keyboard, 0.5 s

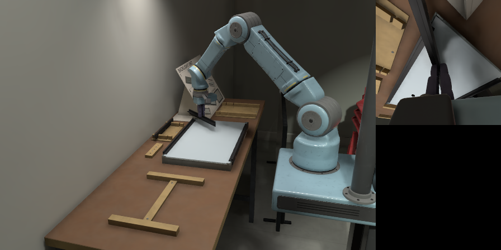R 44 504 1479, 1 100 1, 86 -1 51, 4. Base. Camera 583, -1 35 94, 100 3 0

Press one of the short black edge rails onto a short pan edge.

> d89 f8 w44 q37 x4
